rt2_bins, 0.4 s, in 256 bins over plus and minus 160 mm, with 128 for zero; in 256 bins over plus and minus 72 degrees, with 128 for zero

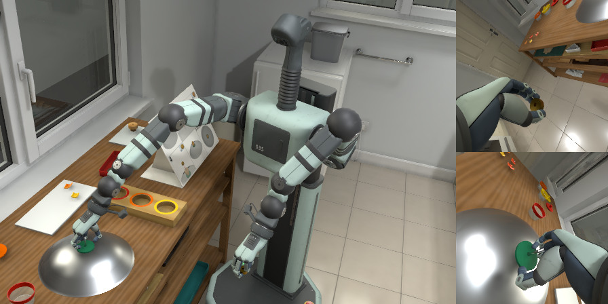R 693 -283 68, 1 0 -100, 99 -16 1, 27, tips 13 11 95, 13 65 95, 5 37 58, -9 35 52. L 517 198 157, -1 1 -100, -100 3 1, 20, tips 12 -22 104, 20 -54 105, 5 -55 105, -9 -36 47. Base. Camera 1355 730 1131, -69 -51 -51, -62 78 7

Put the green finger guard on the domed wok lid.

0 128 128 128 128 128 128 114 127 128 128 128 135 129 128 127 130 128 127 130 128 128 128 128 128 128 238 128 128 128 128 128 128 128 128 128 128 128 128 128 128 128
